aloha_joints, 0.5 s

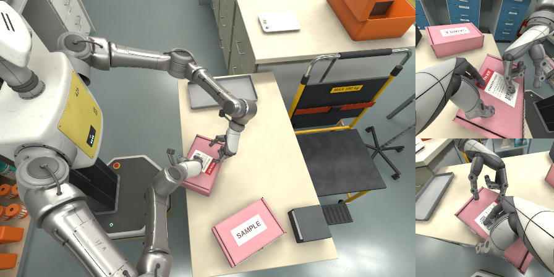R joints 64 66 -103 139 9 -40 144, 444 -64 854, -22 68 -70, 95 -2 -31, 31, tips 13 18 134, 16 83 136, 7 47 80, -10 44 72. L joints 66 23 -57 78 106 -82 -6, 552 -53 853, -64 10 -76, -12 97 22, 34, tips 13 -16 134, 16 -85 135, 6 -47 80, -11 -44 71. Torso joints 675. Base. Camera 482 -462 1728, 5 48 -88, 99 -11 0
[1.143, 0.397, -0.995, 1.356, 1.841, -1.426, -0.098, 0.33, 0.013, -0.016, 0.134, 0.016, -0.085, 0.135, 0.006, -0.047, 0.080, -0.011, -0.044, 0.071, 1.118, 1.156, -1.798, 2.426, 0.160, -0.702, 2.518, 0.30, 0.013, 0.018, 0.134, 0.016, 0.083, 0.136, 0.007, 0.047, 0.080, -0.010, 0.044, 0.072, 0.675, 0.000, 0.000, 0.000]

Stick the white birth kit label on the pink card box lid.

[1.158, 0.373, -0.997, 1.265, 1.837, -1.454, -0.151, 0.44, 0.013, -0.016, 0.134, 0.010, -0.108, 0.133, 0.006, -0.047, 0.080, -0.011, -0.044, 0.071, 1.139, 1.114, -1.792, 2.376, 0.211, -0.684, 2.508, 0.30, 0.013, 0.018, 0.134, 0.015, 0.085, 0.136, 0.007, 0.047, 0.080, -0.010, 0.043, 0.072, 0.674, 0.000, 0.000, 0.000]
